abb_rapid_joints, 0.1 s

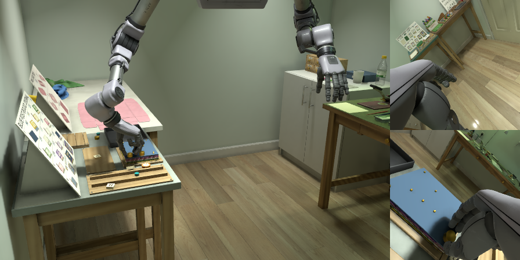R joints -21 33 87 67 -85 -123, 175 -395 49, 2 0 -100, -39 92 0, 24, tips 15 27 125, 22 66 125, 5 66 125, -11 40 66, -27 37 59. L joints -55 25 143 -1 -51 26, 217 313 266, 0 0 -100, -100 0 0, 96, tips 15 12 123, 26 -105 124, 5 -106 125, -16 -106 122, -40 -102 103. Torso joints 784. Base. Camera 1489 -252 595, -94 7 -33, 8 100 0
T_ROB_R: MoveAbsJ [-20.7,33.0,87.5,67.2,-84.8,-123.4], vmax, fine, tool0;
T_ROB_R: g_MoveTo 24.0;
T_ROB_R: Set_thumb [14.5,27.2,124.7];
T_ROB_R: Set_index [22.2,66.0,125.1];
T_ROB_R: Set_middle [5.0,66.4,125.3];
T_ROB_R: Set_ring [-11.3,39.7,65.7];
T_ROB_R: Set_little [-27.0,37.3,59.5];
T_ROB_L: MoveAbsJ [-55.5,25.4,143.2,-1.5,-50.9,26.2], vmax, fine, tool0;
T_ROB_L: g_MoveTo 96.0;
T_ROB_L: Set_thumb [15.0,12.0,123.1];
T_ROB_L: Set_index [25.9,-105.4,124.4];
T_ROB_L: Set_middle [5.0,-106.2,125.3];
T_ROB_L: Set_ring [-16.1,-106.3,121.7];
T_ROB_L: Set_little [-39.7,-102.0,103.2];
Set_torso [784.1];
Set_base [0.0,0.0,0.0];

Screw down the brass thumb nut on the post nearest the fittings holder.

T_ROB_R: MoveAbsJ [-14.0,24.6,84.4,46.4,-101.5,-145.5], vmax, fine, tool0;
T_ROB_R: Set_thumb [14.6,27.3,124.7];
T_ROB_R: Set_index [22.0,66.1,125.1];
T_ROB_R: Set_middle [5.0,65.7,125.4];
T_ROB_R: Set_ring [-11.3,39.7,65.8];
T_ROB_R: Set_little [-27.2,37.1,58.9];
T_ROB_L: MoveAbsJ [-55.5,25.6,143.1,-1.4,-50.9,26.5], vmax, fine, tool0;
Set_base [0.2,0.0,0.0];
